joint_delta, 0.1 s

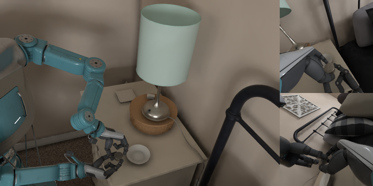R joints 37 -6 -55 51 -119 -36 -122, 594 111 865, 47 85 24, 88 -48 0, 16, tips 15 25 124, 15 68 125, 6 45 63. L joints 84 24 -91 95 -147 94 -46, 595 119 879, 30 -19 -94, -59 -81 -3, 25, tips 16 -19 124, 16 -74 125, 6 -43 74. Torso joints 267. Camera 871 -460 1702, -27 74 -61, 92 40 8

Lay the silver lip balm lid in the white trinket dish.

R500500500500500500500485t501510498i501490498m500500500 L501500500501501501500480t500493500i500509500m500500499
